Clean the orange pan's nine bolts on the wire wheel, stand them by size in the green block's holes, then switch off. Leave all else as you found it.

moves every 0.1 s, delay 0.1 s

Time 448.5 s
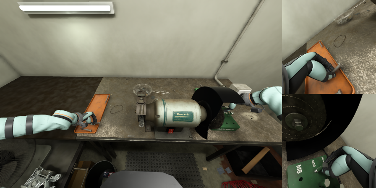C543 R621611334492599493451502587009t513526604i518551605m503544605e631580246 L429632325519598496497497400004t513470604i518454605m503453604e372554261 E502540

hold
hold
hold
hold
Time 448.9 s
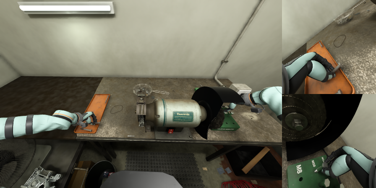C543 R621611334492599493451502587009t513526604i518551605m503544605e631580246 L429632325519598496497497400004t513470604i518454605m503453604e372554261 E502540

hold
hold
hold
hold
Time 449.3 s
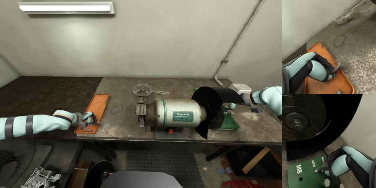C543 R621611334492599493451502587009t513526604i518551605m503544605e631580246 L429632325519598496497497400004t513470604i518454605m503453604e372554261 E502540

hold
hold
hold
R501504499 L501502499t501495498i500503499m500501500
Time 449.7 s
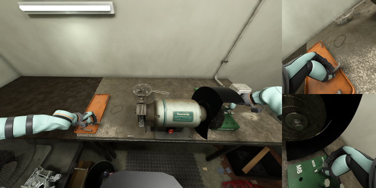C543 R621611334492599493451502587009t513526604i518551605m503544605e631580246 L429632325519598496497497400004t513470604i518454605m503453604e372554261 E502540

R501507499500500501500 L501503499t500499500i500501500m500501500
R501509499 Lt500501500i500499500m500499500
R501511499 Lt500502500i500499500m500498500
R500510500 Lt500502500i500498500m500497500
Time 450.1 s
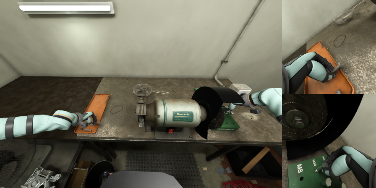C543 R621613334491599493451501587009t513526604i518551605m503544605e631581246 L429632325519598496497497400005t512471605i518453606m503453605e372554261 E502540

R500506500t503510497 L500502500t500502500i500497500m500497500
R501503499 Lt500502500
R501502499 Lt500501500i500496500
Lm500499500
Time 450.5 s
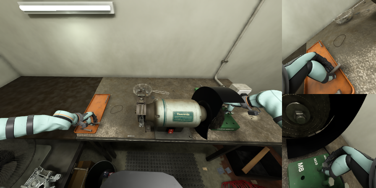C543 R621616333491599493451502587009t513526604i518551605m503544605e630583246 L429632325519598496497497400011t512473605i518451606m503450605e372554261 E502540

hold
hold
Lm500499501
hold
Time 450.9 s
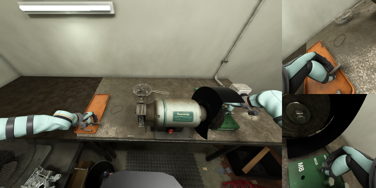C543 R621616333491599493451502587009t514526604i518551605m503544605e630583246 L429632325519598496497497400013t512474604i518448606m503449605e372554261 E502540

hold
hold
hold
hold
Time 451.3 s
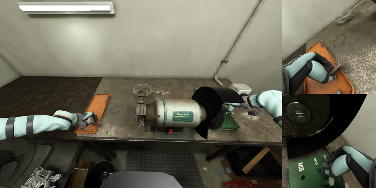C543 R621616333491599493451502587009t514526604i518551605m503544605e630583246 L429632325519598496497497400013t512474604i518448606m503448606e372554261 E502540

hold
Rt501506499i500494499 Lt500495500i500506500m500505500
Rt500501500i500499500 Lm500506500
Rt500499500i500501500m500501500 L500500499t500495500i500507500m500506500
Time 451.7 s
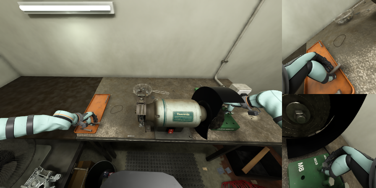C543 R621616333491599493451502587009t514526604i518551606m503544605e630583246 L429632325519598496497497400012t512473605i518448606m503449606e372554261 E502540

Rt500499500m500502500 Lt500495500i500507499m500507499
Rt500498499i500502499m500503500 Lt501495498i499504498m501502498
Rt500497500i500503500m500503500 Lt501489496i499506497m501502498
Rt500493500i500507500m500511500 Lt502484493i499508496m501503497
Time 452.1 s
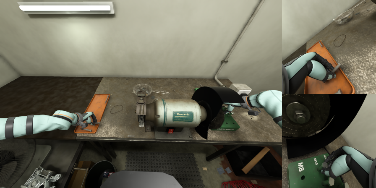C543 R621616333491599493451502587012t513524605i518553606m503545605e630583246 L429632325519598496497497400005t512471605i518454606m503454606e372554261 E502540

Rm500513500 L501501499t502485495
Rt500497500 Li499510496m500506497
Lm500506498
hold
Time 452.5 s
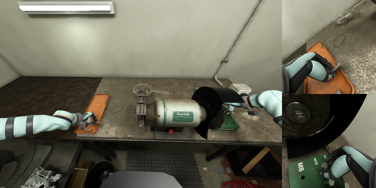C543 R621616333491599493451502587027t513518604i518559606m503557605e630583246 L429632325519598496497497400003t513469604i518454605m504453605e372554261 E502540

hold
hold
hold
R500500500
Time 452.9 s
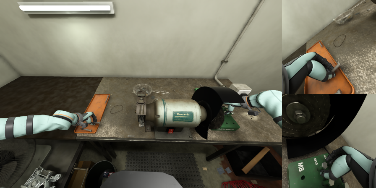C543 R621616333491599493451502587028t513519604i518560606m503559605e630583246 L429632325519598496497497400003t513469604i518454605m504453606e372554261 E502540

R500497500e501497502
R501492499 L500500500
R501485499 L500498499
R501477500 L501494499
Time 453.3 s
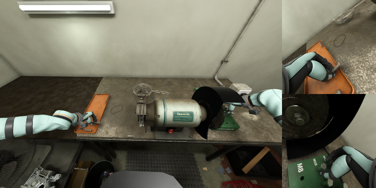C543 R621614334491599493451501587028t513519604i518560606m503559605e630582246 L429632325519598496497497400003t513469604i518454605m504453606e372554261 E502540

R501468501 L501487499
R501460503 L500483499
R502454505 L500484500
R501450508 L500489499
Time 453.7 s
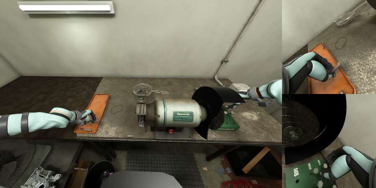C543 R621600334491599493451501587028t513519604i518560606m503559605e633574248 L429626325519598496497497400003t513469604i518454605m504453606e371550259 E502540

R499448511501501499500 L501495499
R497449514502502498500
R494449517503502497500
R491450518503502496500
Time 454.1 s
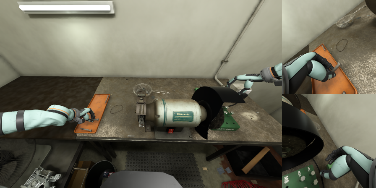C543 R621577340492600494452501588028t513519604i518560606m503559605e632562255 L429623325519598496497497400003t513469604i518454605m504453606e371548259 E502540

R486454516503503496500
R478462511503503496500
R468471503503504497500 L500501499
R459480496502504499500
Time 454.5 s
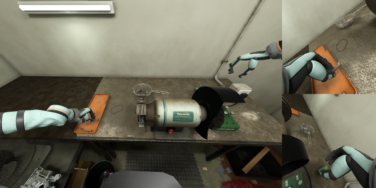C543 R614556347499600498456501590028t513519604i518560606m503559605e628552265 L429623325519598496497497400003t513469604i518454605m504453606e371548259 E502540

R452488489501505500500e497489505
R447492486500505500500e496491506
R445493485500505501500
R445493484500505501500
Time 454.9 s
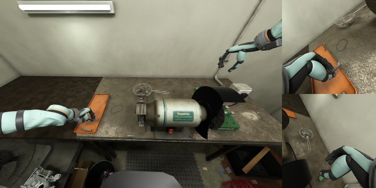C543 R594549344501600500463500593028t513519604i518560606m503559605e627548267 L429623325519598496497497400003t513469604i518454605m504453606e371548258 E502540

R445494484500505501500
R447495485500505501500
R452495487500504501500
R462496489500503501500
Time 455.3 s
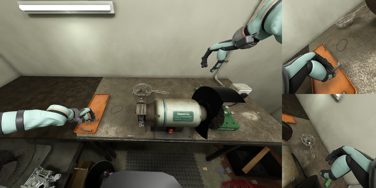C543 R569546338500600500471500596028t513519604i518560606m503559605e623542272 L429623325519598496497497400003t513469604i518454605m504453606e371548259 E502540

R474497492500502501500
R486499495
R495500497
hold
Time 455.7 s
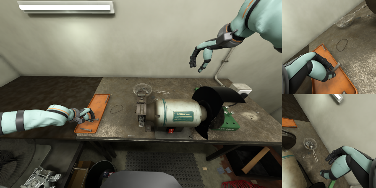C543 R557544334500600500474500597028t513519604i518560606m503559605e619538277 L429623325519598496497497400003t513469604i518454605m504453606e371548259 E502540

Lt501486495i499509497
hold
hold
hold
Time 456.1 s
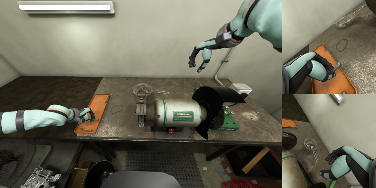C543 R556544334500600500474500596028t513519604i518560606m503559605e619538277 L429623325519598496497497400003t512469604i518454606m504453606e371548259 E502540

R502502499
hold
hold
hold
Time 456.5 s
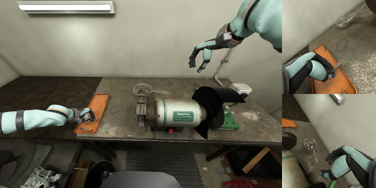C543 R557544334500600500474500596028t513519604i518560606m503559605e619538277 L429623325519598496497497400003t512469604i518454606m504453606e371548258 E502540

hold
hold
hold
hold
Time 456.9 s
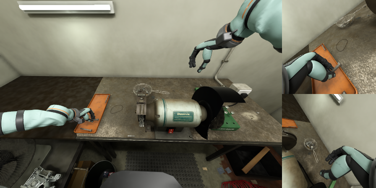C543 R557544334500600500474500596028t513519604i518560606m503559605e619538277 L429623325519598496497497400003t512469604i518454606m504453606e371548258 E502540

hold
hold
hold
hold
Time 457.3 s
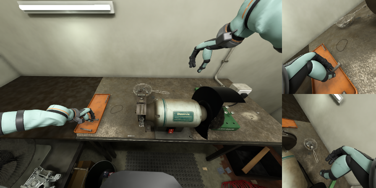C543 R557544334500600500474500596028t513519604i518560606m503559605e619538277 L429623325519598496497497400003t512469604i518454606m504453606e371548258 E502540

hold
hold
hold
hold
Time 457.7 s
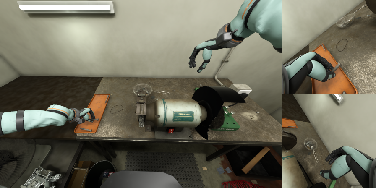C543 R557544334500600500474500596028t513519604i518560606m503559605e619538277 L429623325519598496497497400003t512469604i518454606m504453606e371548258 E502540

hold
L503500499501503500500
L505499499501507500500
L508498499501512501500
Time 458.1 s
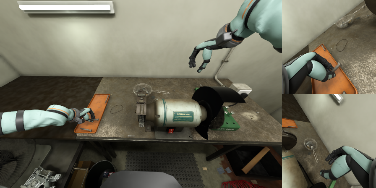C543 R557544334500600500474500596028t513519604i518560606m503559605e619538277 L430623325519598496495497400003t512469604i518454606m504453606e371548258 E502540

L512497499502517501500
L515497499503521502500
L517496499503523502500
L518496498503524502500
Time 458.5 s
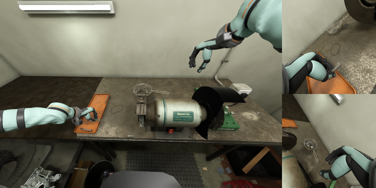C543 R557544334500600500474500596028t513519604i518560606m503559605e619538277 L434622324516599495471500404003t512469604i518454606m504453606e372548260 E502540

L517496498503525502500
L517496498503525502500
L518496498503525502500
L518496498503525502500e506493511
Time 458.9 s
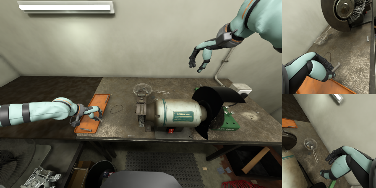C543 R557544334500600500474500596028t513519604i518560606m503559605e619538277 L441619324511599494438502422003t512469604i518454606m504453606e374547264 E502540

L518495498503526502500
L517495498503526502500
L517495497503525502500
L517496497503525502500
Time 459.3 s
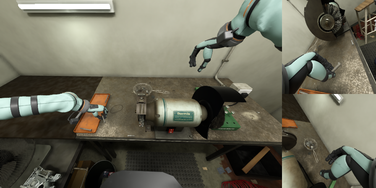C543 R557543334500600500474500596028t513519604i518560606m503559605e619537277 L448616323506600495413503451003t512469604i518454606m504453606e376547270 E502540

L517496498503525502500
L517496497503524502500
L517497496504524503500
L517497494505524505500
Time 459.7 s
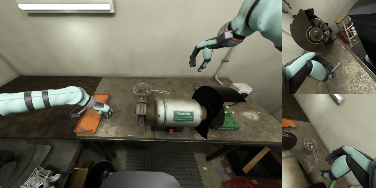C543 R557543334500600500474500596028t513519604i518560606m503559605e619537277 L455614322501600499401501487003t512469604i518454606m504453606e380550277 E502540

L516498493507522506500
L515499490509521507500
L514499488510521508500
L514499488510522509500
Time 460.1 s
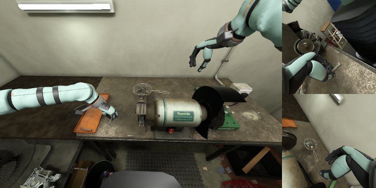C543 R557543334500600500474500596028t513519604i518560606m503559605e619537277 L462613320494599510403492521003t512469604i518454606m504453606e385551283 E502540

L514500488510521509500e513489513
L514500488510521509500
L514500487510521509500
L514501487510521508500
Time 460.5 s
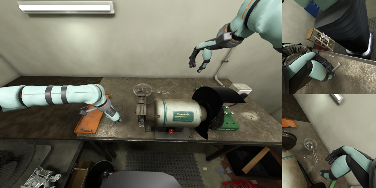C543 R557544334500600500474500596028t513519604i518560606m503559605e619538277 L467613316487595529417474549003t512469604i518454606m504453606e391550289 E502540

L513500488510521508500
L513500488511521509500
L513500488511521509500
L513501488510521508500
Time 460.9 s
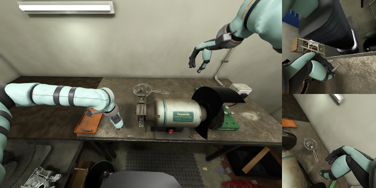C543 R557544334500600500474500596028t513519604i518560606m503559605e619538277 L473613311488587548440455567003t512469604i518454606m504453606e398549295 E502540

L513501488510521508500
L512501487510521509500
L512500488510521509500
L512501488510521508500
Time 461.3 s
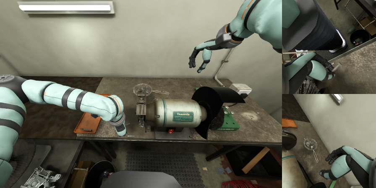C543 R557544334500600500474500596028t513519604i518560606m503559605e619538277 L478613307495577564471438573003t512469604i518454606m504453606e407548301 E502540

L513501489511520508500
L515501490512517507500
L518501492512512505500
L521501495512507503500
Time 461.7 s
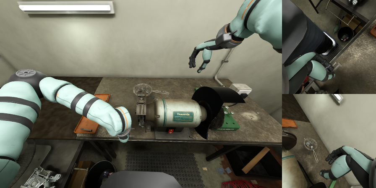C543 R557544334500600500474500596028t513519604i518560606m503559605e619538277 L484612303508565576500424565003t512469604i518454606m504453606e419547307 E502540

L521501498512504500500
L517501499510502499500
L512500500507500499500
L507500501504500500500
